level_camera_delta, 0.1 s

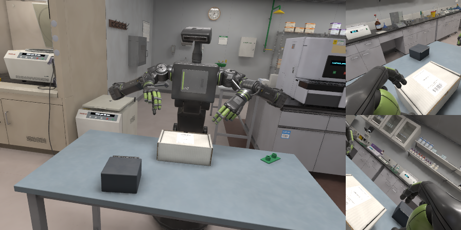R -59 301 971, 15 82 -56, 21 -58 -79, 60, tips 15 9 124, 24 84 126, 6 84 125, -10 40 66, -21 39 60. L 228 314 930, -50 86 11, 41 12 90, 60, tips 15 -9 124, 24 -84 125, 6 -84 125, -10 -41 66, -21 -39 60. Base. Camera 1342, 2 31 95, 100 -7 0

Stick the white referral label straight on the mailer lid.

R500499502500500500501t500500500i500500500m500500500r500500500l501500499 L500500500500500500499t500500500i500500500m500500500r500500500l500500500 B500500500
